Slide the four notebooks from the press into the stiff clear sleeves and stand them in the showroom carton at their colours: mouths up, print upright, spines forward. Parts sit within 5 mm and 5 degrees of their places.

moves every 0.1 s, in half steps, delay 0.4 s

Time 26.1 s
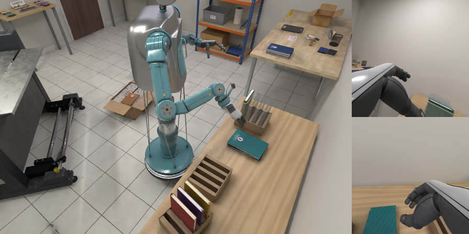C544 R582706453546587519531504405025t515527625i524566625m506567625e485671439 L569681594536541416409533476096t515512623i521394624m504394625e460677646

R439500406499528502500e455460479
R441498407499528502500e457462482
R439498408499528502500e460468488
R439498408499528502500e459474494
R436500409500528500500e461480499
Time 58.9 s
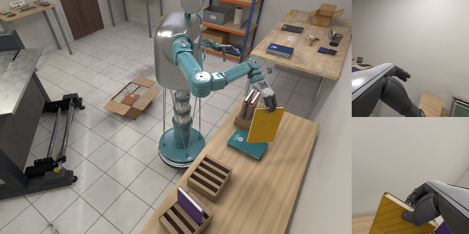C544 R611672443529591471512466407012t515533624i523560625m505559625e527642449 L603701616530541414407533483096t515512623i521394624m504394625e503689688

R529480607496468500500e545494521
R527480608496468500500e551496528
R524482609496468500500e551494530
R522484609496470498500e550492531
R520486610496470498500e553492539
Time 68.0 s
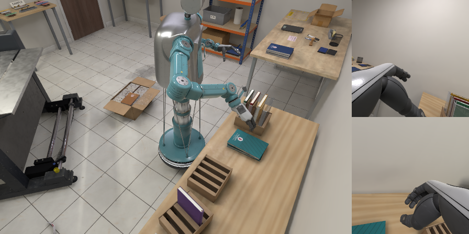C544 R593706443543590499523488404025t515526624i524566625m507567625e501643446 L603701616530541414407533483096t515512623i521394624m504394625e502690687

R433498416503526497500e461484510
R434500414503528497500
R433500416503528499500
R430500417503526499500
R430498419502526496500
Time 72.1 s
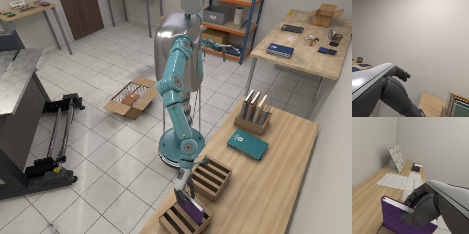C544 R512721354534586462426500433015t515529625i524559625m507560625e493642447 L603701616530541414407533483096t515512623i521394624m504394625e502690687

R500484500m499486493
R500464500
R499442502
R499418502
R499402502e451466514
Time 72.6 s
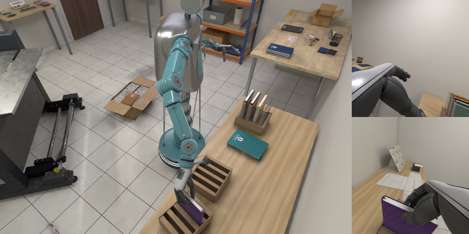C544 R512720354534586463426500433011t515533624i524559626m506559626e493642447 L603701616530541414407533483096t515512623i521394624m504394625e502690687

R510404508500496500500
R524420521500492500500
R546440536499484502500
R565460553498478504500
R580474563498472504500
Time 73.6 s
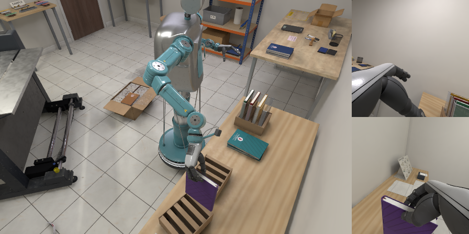C544 R525690364537587467437498422011t515533624i524559626m507559625e477629453 L603701616530541414407533483096t515512623i521394624m504394625e503690687

R582480575497472503500
R581480577498472504500
R578480578498470504500
R578478580498470504500
R576478579497470503500
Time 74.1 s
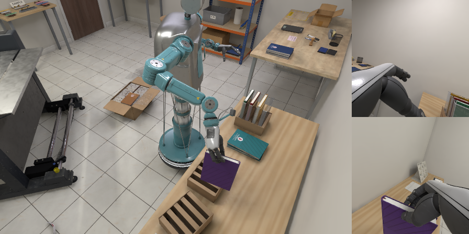C544 R547685383541588476460494409011t515533624i524559626m507559625e476627453 L603701616530541414407533483096t515512623i521394624m504394625e503690687

R577480581497470503500
R574480583497472503500
R572480584497472503500
R571480585497472503500
R568480587497472503500
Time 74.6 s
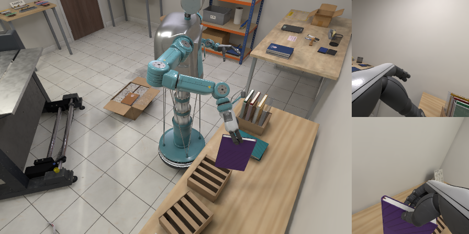C544 R568680404543589485485491402011t515533624i524559626m507559625e480629451 L603701616530541414407533483096t515512623i521394624m504394625e503690687

R567480588497472501500
R565480589496472500500
R562480591496472500500
R561480592495472502500t503525491i497488495m499486493
R561480594497472501500
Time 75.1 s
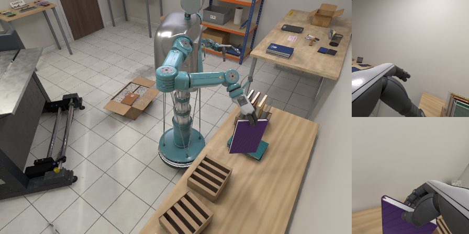C544 R587676426543590493511487401011t515533624i524559626m507559625e490634448 L603701616530541414407533483096t515512623i521394624m504394625e503690687

R558480595497472501500e573522502
R555480596496474500500e574518505
R555480598496474500500
R553482598496474500500
R553480598496474500500
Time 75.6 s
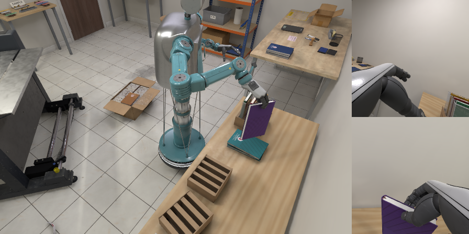C544 R604671450543590501535484408011t515533625i523559625m507559625e507642446 L603701616530541414407533483096t515512623i521394624m504394625e502690687

R550482599496474500500
R550482599496474498500
R550482599496474498500e578500537
R550480599496474498500e575496539
R547482595496474498500e569496542
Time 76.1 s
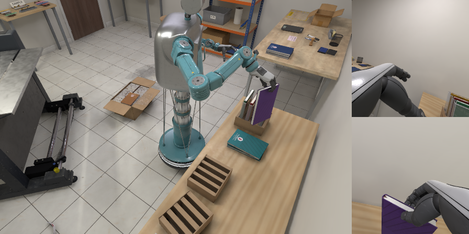C544 R618666475541591507556481419011t516532625i523559625m507558625e528647449 L603701616530541414407533483096t515512623i521394624m504394625e502690687

R542486587496478498500e561498540
R534494570494482498500
R525504554494486498500
R516514535494492498500
R507520516496496498500
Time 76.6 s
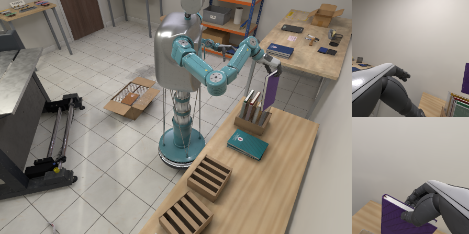C544 R632662501539591513573478435011t516532625i523559625m507558625e548647459 L603701616530541414407533483096t515512623i521394624m504394625e502690687

R501514503
R498504499498500499500
Rt501525491i499489496
hold
R500498500
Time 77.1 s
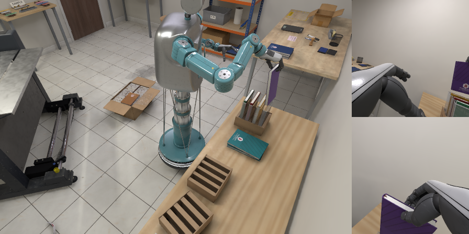C544 R638664514538591513579475444011t516532625i523559625m507558625e556649465 L603701616530541414407533483096t515512623i521394624m504394625e502690687

hold
R502506496500496500500
R504512495499492502500
R502514496499492502500m498486492
R498514499
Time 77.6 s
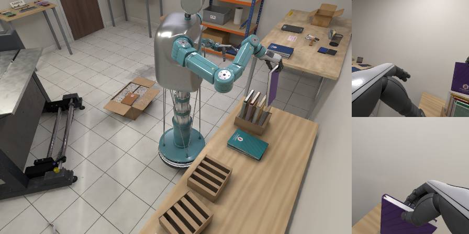C544 R638665514539591513579474445011t516532625i524559625m507558625e556649465 L603701616530541414407533483096t515512623i521394624m504394625e502690687

R494510504
R494504508
R493500512
R495500513
R497500514
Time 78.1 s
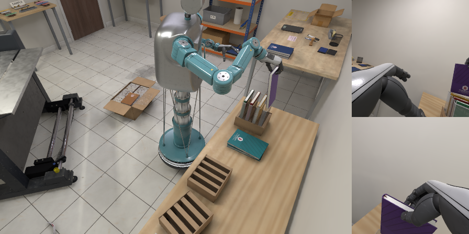C544 R638668513537592514582475448011t516532625i524559625m505558625e555651464 L603701616530541414407533483096t515512623i521394624m504394625e502690687

R498500514
R503504514
R509506510501500503500t500525491
R507506505
R504500502
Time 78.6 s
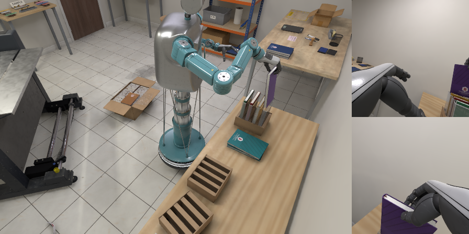C544 R637669516537592514582475448011t516532625i524559625m504558625e556651465 L603701616530541414407533483096t515512623i521394624m504394625e502690687

R500498500
hold
hold
R508502486512500503500
R515508469521502507500e478500480
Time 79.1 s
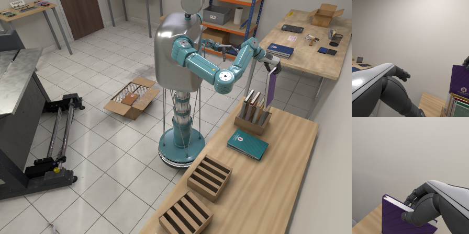C544 R638670518536592515582476448011t515532625i524559625m504558625e557652467 L603701616530541414407533483096t515512623i521394624m504394625e502690687

R516514455527502509500
R515516452529502508500
R512524455526502506500
R510530461522502505500
R506536470516502502500
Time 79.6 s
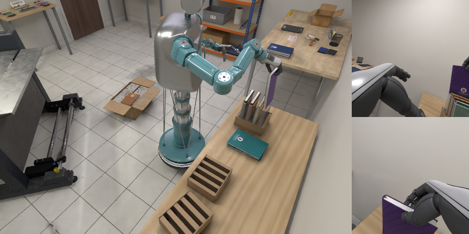C544 R640671515534592522582482446011t515532625i524559625m504558625e555652465 L603701616530541414407533483096t515512623i521394624m504394625e502690687

R502544479511502500500
R500556489
R500566496
R500578500
R499588502e491530505
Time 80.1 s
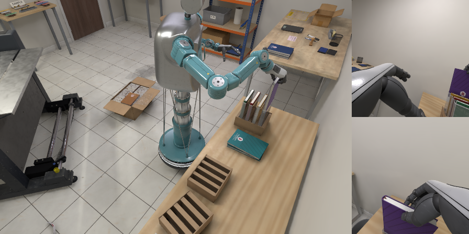C544 R643678505530587540582499443011t514532625i524559625m504558625e548656461 L603701616530541414407533483096t515512623i521394624m504394625e502690687

R499588502
R500580500
R500570500
R500558500
R500542500
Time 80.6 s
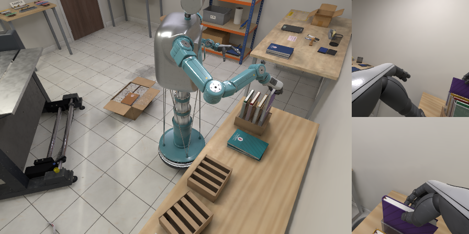C544 R643697504530586542582500443011t514532625i524559625m504558625e545663461 L603701616530541414407533483096t515512623i521394624m504394625e502690687

R500532500t500519493i498492497m501489494
R500520500t500507498i499497499m501496498
R500508500t500499500i500501500m500501500
Rt500499500i501502500
R498504499501500503500t500499500i501502500m499503501
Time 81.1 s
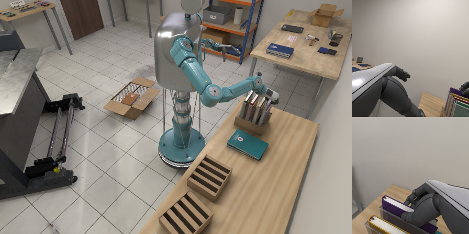C544 R643715504530586542582499442011t514532625i524559625m504558625e543671464 L603701616530541414407533483096t515512623i521394624m504394625e502690687

R498504499t500499500i500503500m499503501
Rt500495499i500506500m499508501
Rt501496499m501510501
Rt501498499i500504500m501511501
Rt501500500m501510502
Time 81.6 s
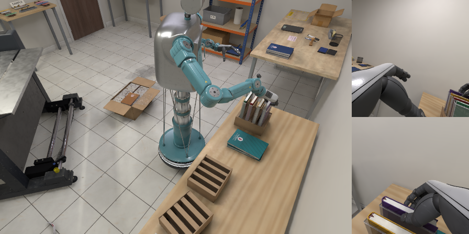C544 R643717504530586542582500443015t514529625i524560625m505558624e543672464 L603701616530541414407533483096t515512623i521394624m504394625e502690687

Rm502502501
Rt500501500m501498500
Rm501496500
R502492501
R502482501t500499500i500502500m500501500
